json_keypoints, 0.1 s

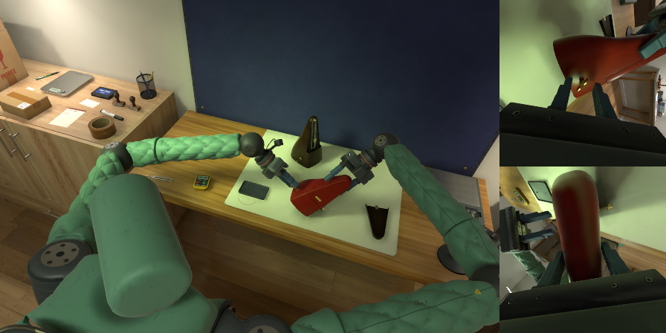R 717 -282 156, -43 59 -68, 1 -75 -66, 62. L 706 -137 117, 1 -75 -66, -53 -56 63, 36. Base. Camera -136 -300 999, 68 26 -69, 36 -93 0
{"right": {"points": [769.1, -353.1, 237.7, 716.8, -251.3, 182.9, 718.0, -312.9, 128.8]}, "left": {"points": [704.1, -46.7, 196.4, 690.8, -152.7, 135.0, 720.4, -121.0, 99.5]}, "base": [0.0, 0.0, 0.000]}

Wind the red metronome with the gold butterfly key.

{"right": {"points": [767.4, -347.6, 228.3, 715.0, -251.1, 167.9, 715.9, -306.6, 121.7]}, "left": {"points": [705.2, -46.6, 195.0, 705.1, -155.1, 136.5, 707.2, -118.0, 94.5]}, "base": [0.0, -0.2, 0.000]}
